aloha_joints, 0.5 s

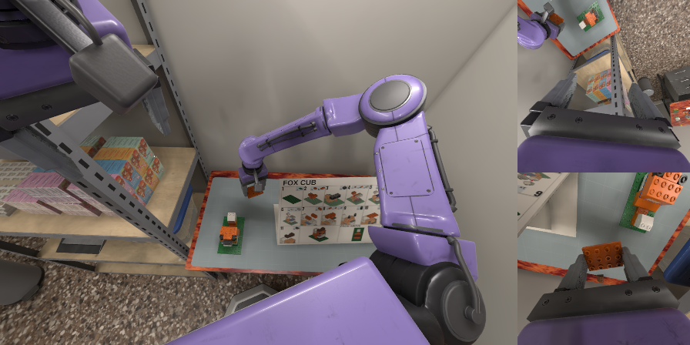R joints 121 25 41 103 -46 -63 70, 482 -134 186, -2 1 -100, -5 100 1, 63. L joints 160 27 79 98 87 135 -135, 328 79 620, 26 14 -96, -45 89 1, 94. Torso joints 827. Base. Camera 122 -26 757, 59 -21 -78, -34 -94 0
[2.801, 0.465, 1.370, 1.708, 1.523, 2.351, -2.358, 1.00, 2.113, 0.441, 0.717, 1.797, -0.809, -1.103, 1.224, 0.67, 0.827, 0.000, 0.000, 0.000]

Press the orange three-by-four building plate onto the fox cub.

[2.801, 0.464, 1.370, 1.705, 1.523, 2.351, -2.360, 1.00, 2.132, -0.001, 0.689, 1.870, -0.834, -0.788, 2.005, 0.56, 0.826, 0.000, 0.000, 0.000]
